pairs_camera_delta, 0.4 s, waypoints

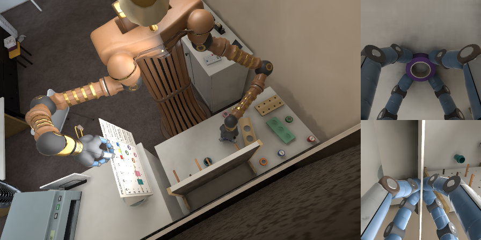R -335 161 868, 35 29 89, 89 18 -41, 3, tips 0 -10 178, 12 0 178, 1 12 178, -11 0 178. L 360 125 1392, 16 40 90, 82 -56 10, 44, tips 0 31 179, 32 0 179, 0 -33 179, -32 0 179. Base. Camera 2141, -17 -40 -90

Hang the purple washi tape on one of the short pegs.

R: position x=+0 y=-1 z=-1 grip=-3 thumb thumb_x=-1 thumb_y=+16 thumb_z=-10 index index_x=-17 index_y=-11 index_z=-11 middle middle_x=-9 middle_y=-19 middle_z=-12 ring ring_x=+20 ring_y=+5 ring_z=-13 | L: position x=-8 y=-8 z=-24 rotation rx=-2.4 ry=+0.4 rz=-0.3 grip=-15 thumb thumb_x=+0 thumb_y=-9 thumb_z=-3 index index_x=-13 index_y=+0 index_z=-5 middle middle_x=+0 middle_y=+13 middle_z=-5 ring ring_x=+11 ring_y=+0 ring_z=-5 | base forward=+0 left=+0 turn_left=+0.0
